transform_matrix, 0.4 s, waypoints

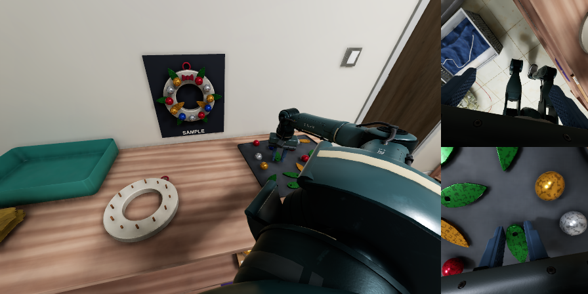R 251 -679 39, 1 -1 -100, 91 42 0, 29. L 362 206 346, 0 0 -100, 0 -100 0, 110. Base. Head -50 35. Camera 86 -68 506, 53 -63 -57, -77 -64 0
right matrix: -0.422 0.907 0.005 0.251 0.907 0.422 -0.006 -0.679 -0.008 0.002 -1.000 0.039; gripper: 0.029
left matrix: 1.000 0.001 0.000 0.362 0.001 -1.000 -0.001 0.206 0.000 0.001 -1.000 0.346; gripper: 0.110
base: 0.000 0.000 0.000
head: -0.874 0.612

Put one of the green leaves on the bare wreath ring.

right matrix: -0.487 0.873 0.005 0.278 0.873 0.487 -0.001 -0.641 -0.003 0.004 -1.000 0.100; gripper: 0.026
